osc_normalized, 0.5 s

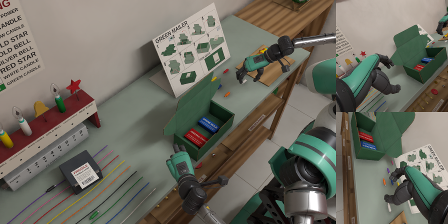R 473 -191 127, 13 -3 -99, 67 74 6, 50, tips 15 14 125, 24 79 125, 6 79 125, -10 40 66, -22 40 59. L 385 340 170, 38 -43 -82, -79 30 -53, 62, tips 15 -8 124, 24 -85 126, 6 -85 125, -10 -40 66, -21 -39 60. Base. Camera 9 809 1142, 45 -46 -76, -72 -69 0

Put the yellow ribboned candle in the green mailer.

[0.255, -0.671, -0.073, 0.058, 0.055, -0.516, -0.05, 0.000, 0.000, 0.000, 0.000, 0.000, 0.000, 0.000, 0.000, 0.000, 0.000, 0.000, 0.000, 0.000, 0.000, 0.000, 0.000, 0.000, 0.000, 0.000, 0.000, 0.000, -0.30, 0.000, 0.000, 0.000, 0.000, 0.000, 0.000, 0.000, 0.000, 0.000, 0.000, 0.000, 0.000, 0.000, 0.000, 0.000, 0.000, 0.000, 0.000]
